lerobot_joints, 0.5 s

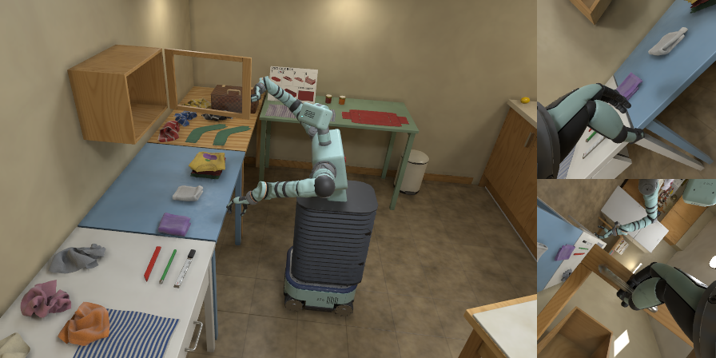R joints 86 86 -28 97 160 -61 -97, 544 -197 456, 84 52 -18, -52 85 0, 0, tips 12 43 101, 18 42 104, 4 33 99. L joints 49 120 -48 127 68 -31 67, 496 396 122, 21 -1 -98, -98 5 -21, 42, tips 13 -12 105, 18 -67 105, 4 -67 105. Torso joints 150. Base. Camera 268 1818 1227, 5 -84 -54, -99 -9 5
{"right_j1.pos": 85.9, "right_j2.pos": 85.8, "right_j3.pos": -27.9, "right_j4.pos": 96.9, "right_j5.pos": 160.0, "right_j6.pos": -60.8, "right_j7.pos": -97.3, "right_grip.pos": 0, "right_thumb_x.pos": 11.9, "right_thumb_y.pos": 42.7, "right_thumb_z.pos": 100.7, "right_index_x.pos": 17.9, "right_index_y.pos": 42.5, "right_index_z.pos": 103.8, "right_middle_x.pos": 4.2, "right_middle_y.pos": 32.7, "right_middle_z.pos": 99.0, "left_j1.pos": 48.6, "left_j2.pos": 119.8, "left_j3.pos": -47.7, "left_j4.pos": 126.9, "left_j5.pos": 68.5, "left_j6.pos": -30.5, "left_j7.pos": 66.8, "left_grip.pos": 52, "left_thumb_x.pos": 12.9, "left_thumb_y.pos": -12.1, "left_thumb_z.pos": 104.6, "left_index_x.pos": 17.6, "left_index_y.pos": -66.7, "left_index_z.pos": 105.1, "left_middle_x.pos": 3.6, "left_middle_y.pos": -66.8, "left_middle_z.pos": 105.2, "t1.pos": 150.0, "forward.pos": 0.0, "left.pos": 0.0, "turn_left.pos": 0.0}

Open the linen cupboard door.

{"right_j1.pos": 78.8, "right_j2.pos": 82.8, "right_j3.pos": -16.4, "right_j4.pos": 89.1, "right_j5.pos": 165.4, "right_j6.pos": -76.0, "right_j7.pos": -96.1, "right_grip.pos": 0, "right_thumb_x.pos": 17.7, "right_thumb_y.pos": 67.0, "right_thumb_z.pos": 84.2, "right_index_x.pos": 15.5, "right_index_y.pos": 22.9, "right_index_z.pos": 91.9, "right_middle_x.pos": 4.8, "right_middle_y.pos": 31.2, "right_middle_z.pos": 97.8, "left_j1.pos": 48.6, "left_j2.pos": 119.9, "left_j3.pos": -47.8, "left_j4.pos": 127.0, "left_j5.pos": 68.4, "left_j6.pos": -30.5, "left_j7.pos": 66.9, "left_grip.pos": 52, "left_thumb_x.pos": 12.8, "left_thumb_y.pos": -12.2, "left_thumb_z.pos": 104.6, "left_index_x.pos": 17.7, "left_index_y.pos": -66.9, "left_index_z.pos": 105.2, "left_middle_x.pos": 3.4, "left_middle_y.pos": -67.3, "left_middle_z.pos": 105.4, "t1.pos": 150.1, "forward.pos": 0.0, "left.pos": -0.2, "turn_left.pos": 0.0}
